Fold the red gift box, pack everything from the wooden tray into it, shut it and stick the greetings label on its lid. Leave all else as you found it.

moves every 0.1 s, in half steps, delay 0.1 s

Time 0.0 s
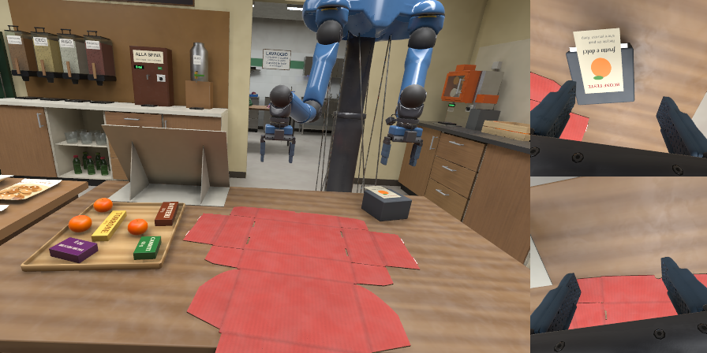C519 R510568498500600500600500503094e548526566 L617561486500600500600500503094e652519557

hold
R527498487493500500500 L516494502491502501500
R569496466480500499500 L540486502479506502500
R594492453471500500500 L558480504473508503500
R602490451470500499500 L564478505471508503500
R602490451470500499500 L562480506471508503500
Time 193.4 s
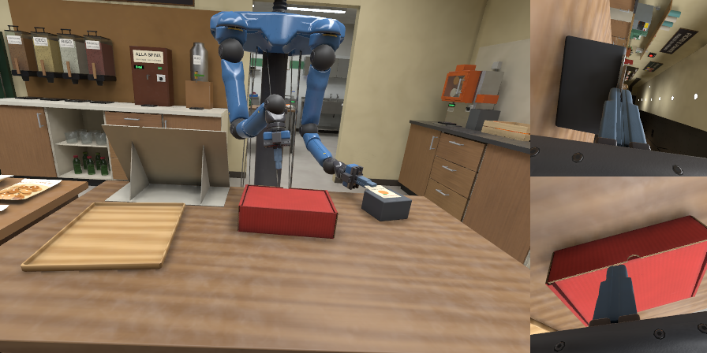C519 R512572488511593465599486495000e470551571 L606587497552507415504400493000e558556620

hold
hold
L500498500
R500500500 L500492500
L498482501
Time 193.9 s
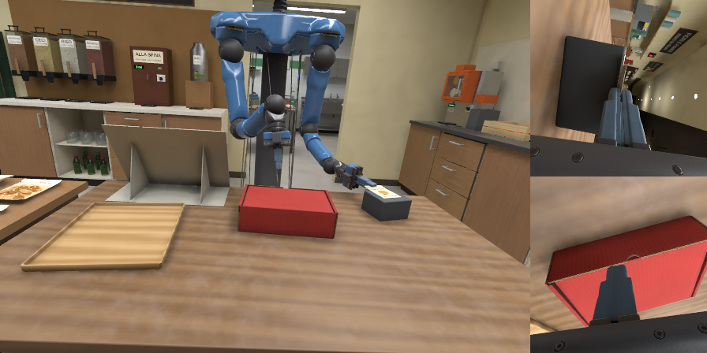C519 R512572488511593465599486495000e470551571 L606587497552508415504400493000e558556621

L498474504
L497462507
L496454508
L494446509
L494442509
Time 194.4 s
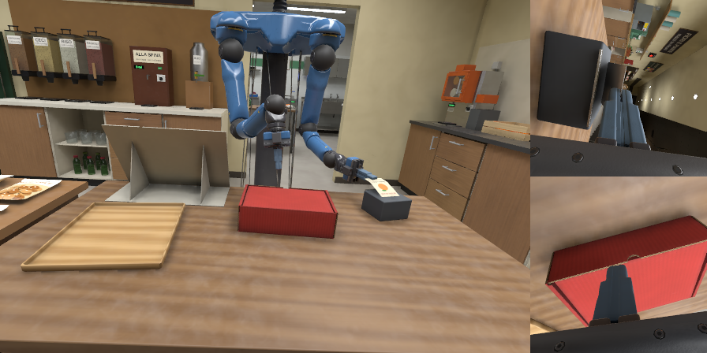C519 R512572488511593465599486495000e470551571 L605579499552508415504400493000e557555624

L496462505
L499488503
L500498500500500500500
hold
hold
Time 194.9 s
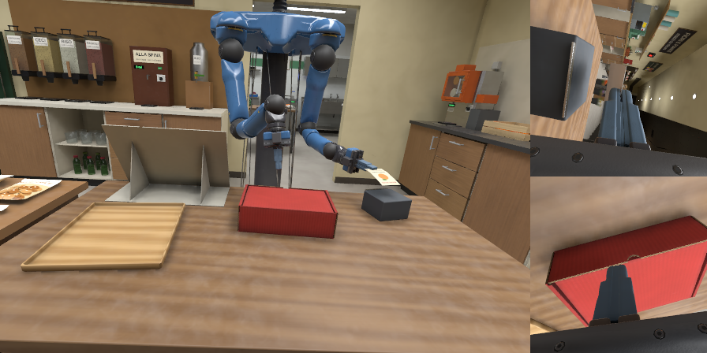C519 R512572488511593465599486495000e470551572 L604571500552509415504400493000e557554627

R501494473496500498500 L451500480500506500500
R500490447492500496500 L398502460503512501500
R501488437492502496500 L378502452504514502500
R502488436494502494500 L377504450504514502500
R501488437494502494500 L377502450503514501500
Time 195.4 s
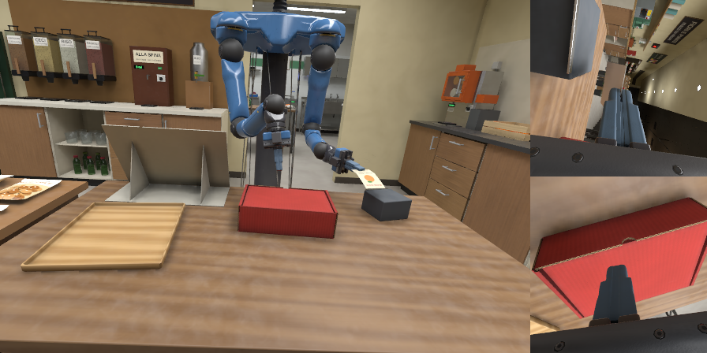C519 R513571479513591461599484495000e472549566 L587571493546510412505401491000e563555624

R499488438492502496500 L377502450500514500500
R502486438492502496500 L378502452500516500500
R502486438492502496500 L378500452501516502500
R502488438492502496500 L378500452501514502500
R499488438491500494500 L378502452500514500500
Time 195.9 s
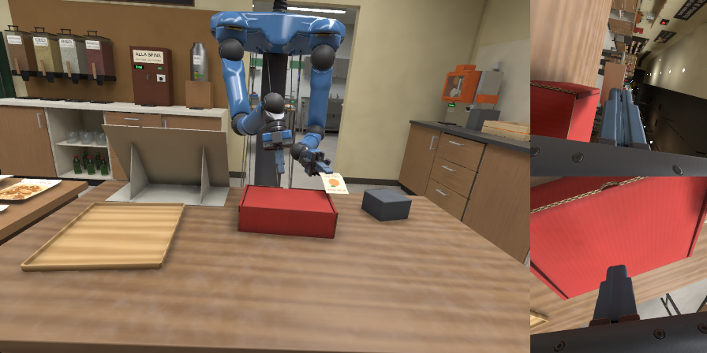C519 R513567460517588455598479495000e474542554 L550572479533511406504401489000e563558604

R499486438491500494500 L378502452500516500500
R501488441492502496500 L382500454500516500500
R501490456493502497500 L409500465499512498500
R500492471 L442500479500508500500
R501494487497500499500 L473500492
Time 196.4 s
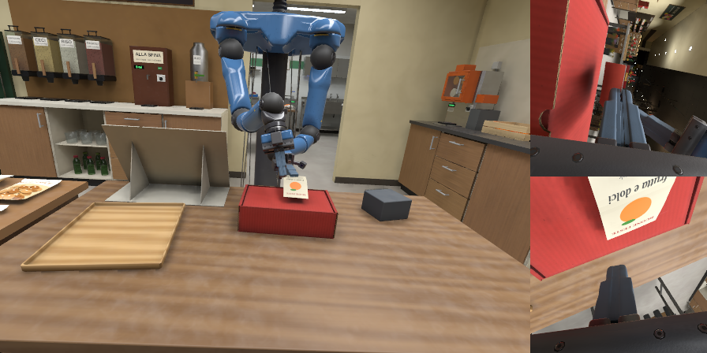C519 R513565445520584450597475495000e475536546 L521572467522510403502401490000e553556589

L492498498500502500500
R501500502
hold
R503502501 L500502500
R510512500 L500512500
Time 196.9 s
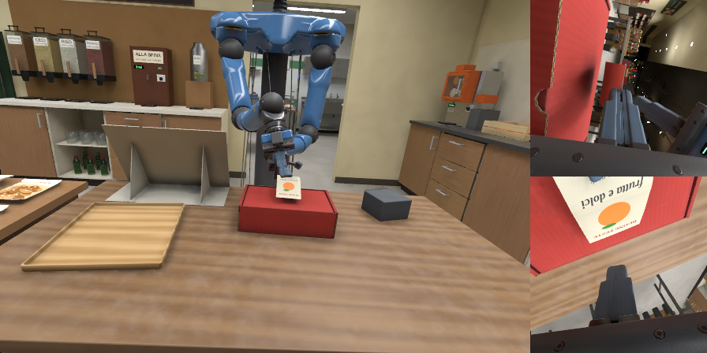C519 R513564444520584449597474495000e475536546 L519572467521510403502401490000e552556589

R519524499 L500522500
R524530500 L500526500
R524532500 L501526502
R517534500 L501526502
R509536499 L500526500
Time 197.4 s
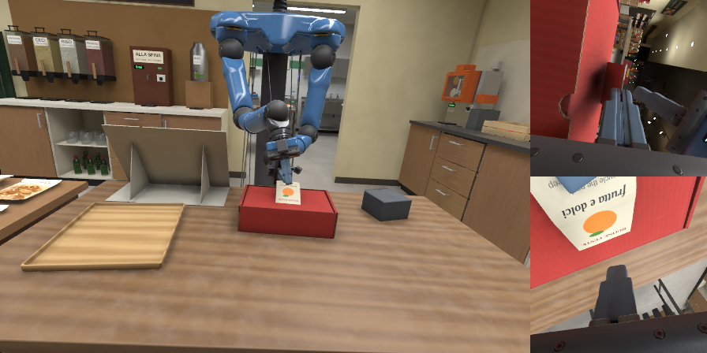C519 R519572443520584449597475495000e477536546 L519579467521510403502401490000e552556588

R504538499 L500518500
R501536502 L498512501
R498528501
R500520500
R500516500
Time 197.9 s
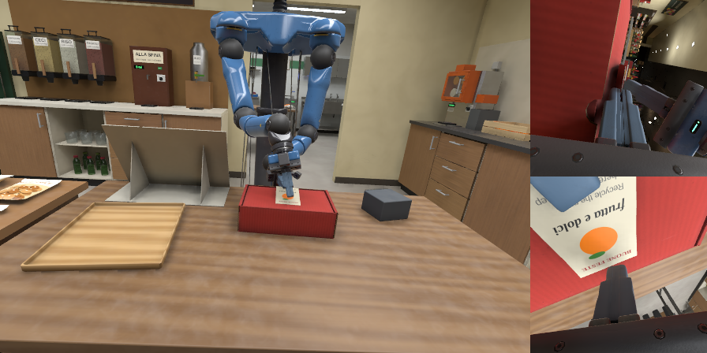C519 R520581443520584449597475495000e477536547 L519582467521510403502401490000e551556587

R500516500
R498514501
R498510501 L500500500500500500514
L500494500
L500490500
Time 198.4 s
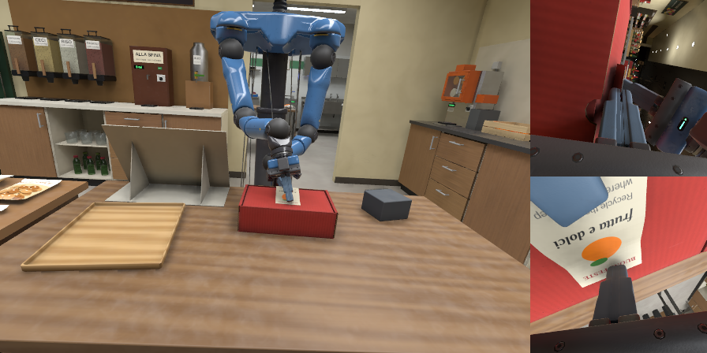C519 R520583443520583448597474496000e477536547 L519582467521510403502401490000e551556587

L501492502
L501496504
L497498514
L493498526
L491496540
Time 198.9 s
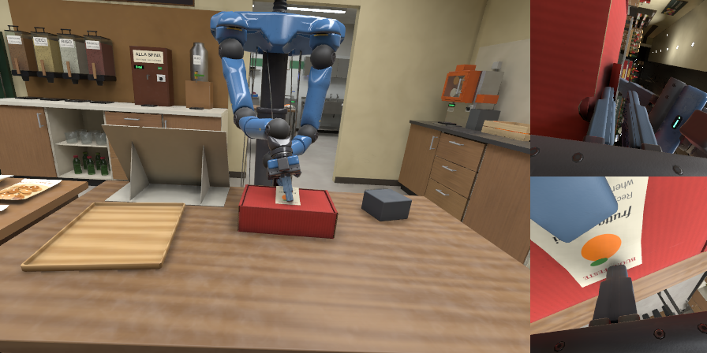C519 R520584443520583448597474496000e477536547 L519581469521510403502401490014e552556589

L489494551
L488494561
L487494559
L492496534
L497498509
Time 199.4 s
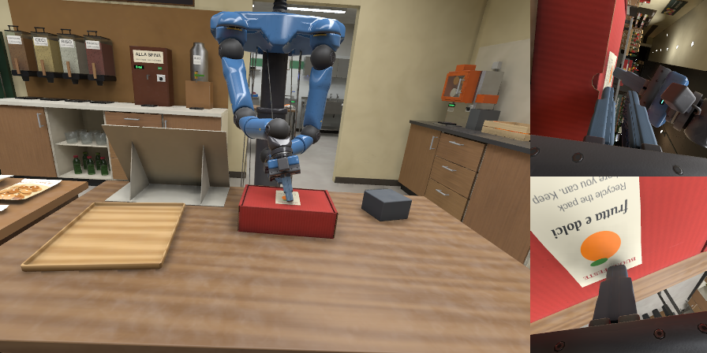C519 R520584443520583448597474496000e477536547 L516579483521510403502401490014e557557597

hold
hold
R500490500 L536484503
R500474507 L570468508501500502540
R502466532 L581460513500500500540
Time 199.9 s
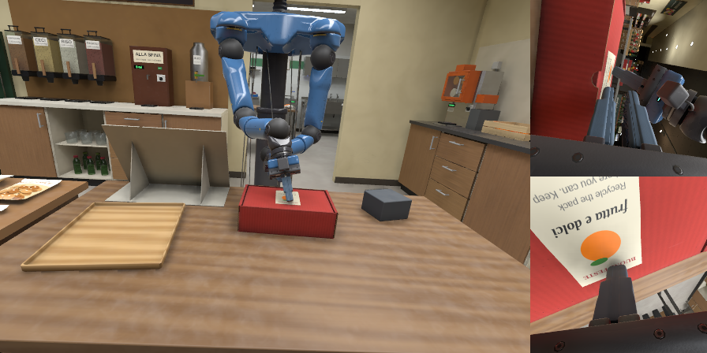C519 R519583443520584449597474495000e477536547 L518578484521510403502401490014e559557599

R504474563 L573456518500500500540
R504494574 L553462517499500498540
R505514572 L532472512497500499540
R500526543 L516488506498498501540
R502530513 L506498501500498500540
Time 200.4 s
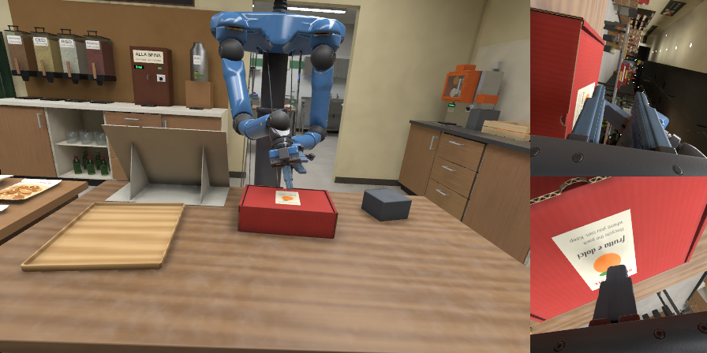C519 R520580460520584449597474495000e474546560 L535567488521510403502401490047e568557611

R502524499 L501500497500500500540
R500516500 L501500497
hold
hold
hold
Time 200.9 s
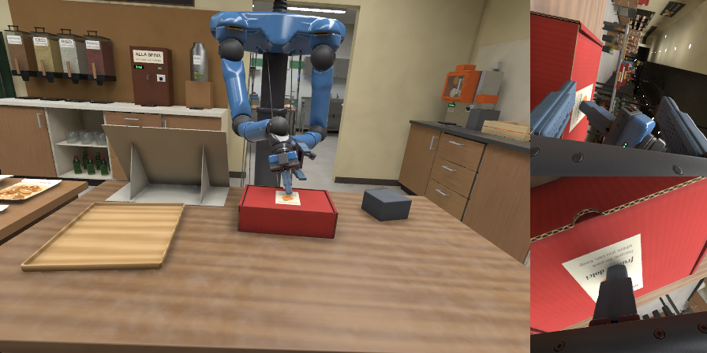C519 R520584460520583448597474495000e474546561 L536567488521510403503401490094e568557611

hold
R497456502502500499540 L513472508
R490406507502500499540 L524444515
R478384517500500500540 L530432519
R467392527500500500540 L528434520
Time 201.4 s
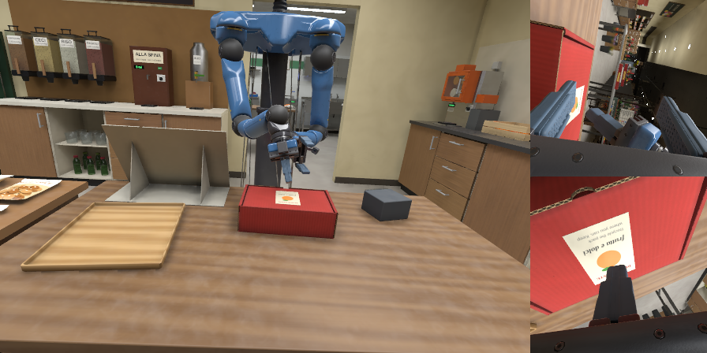C519 R518568461520583449596474495000e474545560 L540558490521511403503401490094e570556615

R470418523500500500540 L522448514
R478446515500500500540 L514468507
R489474505501500502540 L506484501
R496492501501500502540
R500498500500500500540 L500500500
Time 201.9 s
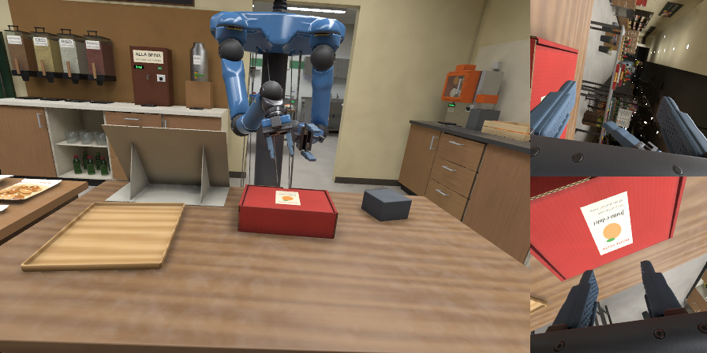C519 R513555465520584449597474495065e473545559 L543550492521511403502401490094e571556618

R501498502500500500529
hold
hold
hold
hold
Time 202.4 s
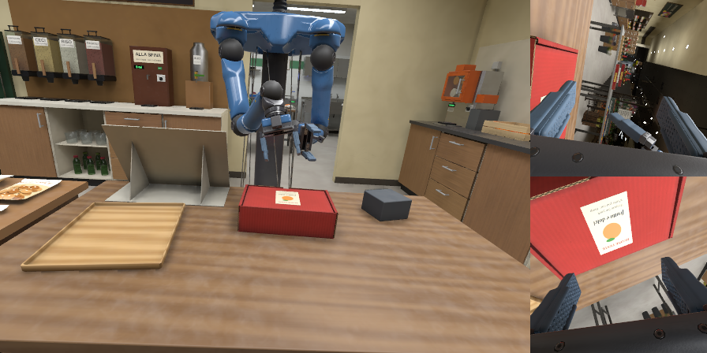C519 R513555465520584449597474495094e473545559 L543550492521510403502401490094e571556618

hold
hold
hold
hold
R500500500
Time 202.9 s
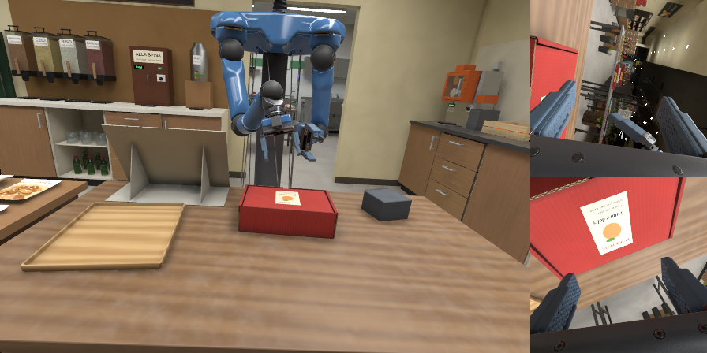C519 R513555465520584449597474495094e473545559 L543550492521510403502401490094e571556618

done
